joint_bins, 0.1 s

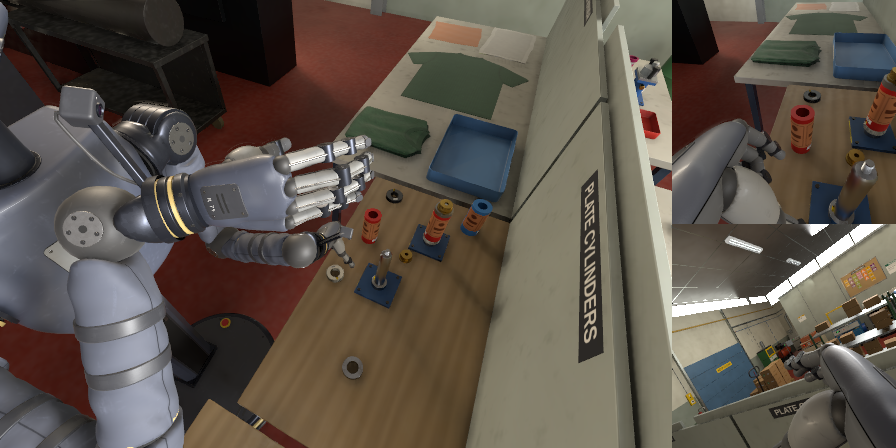R joints 74 6 -44 126 16 -81 111, 456 116 698, 32 93 -18, 89 -23 38, 96, tips 15 -12 123, 21 106 124, 4 106 125, -13 107 122, -28 104 102. L joints 5 -1 -10 120 -53 -111 108, 451 315 217, 51 22 -83, 39 -92 0, 51, tips 15 0 126, 15 -88 127, 6 -44 73, -10 -40 65, -21 -39 59. Torso joints 835. Base. Camera 569 -141 918, -20 58 -79, 94 35 2

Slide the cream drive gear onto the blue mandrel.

127 128 127 128 127 129 128 255 128 128 128 128 128 128 128 128 128 128 128 128 128 128 128 117 128 128 124 129 136 141 129 128 121 129 128 135 129 128 128 126 129 128 126 128 129 127 129 128 128 128
